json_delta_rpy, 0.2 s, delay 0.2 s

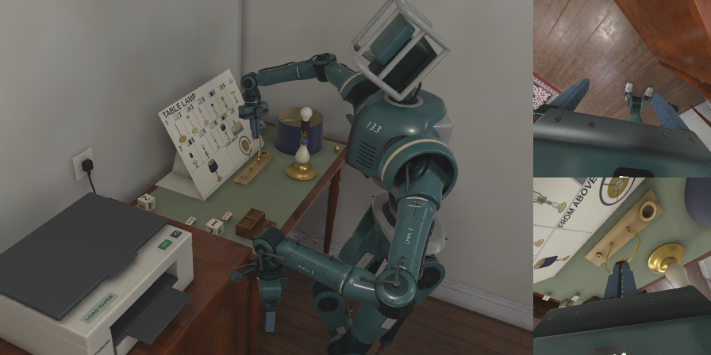R 336 -622 883, -10 18 -98, -89 -46 0, 4. L 418 302 880, 0 1 -100, 0 -100 -1, 110. Base. Camera 586 1262 1885, -13 -83 -54, -99 13 4

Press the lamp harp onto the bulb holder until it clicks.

{"right": {"position": {"x": -0.4, "y": 3.2, "z": 30.1}, "grip": 0.00}}
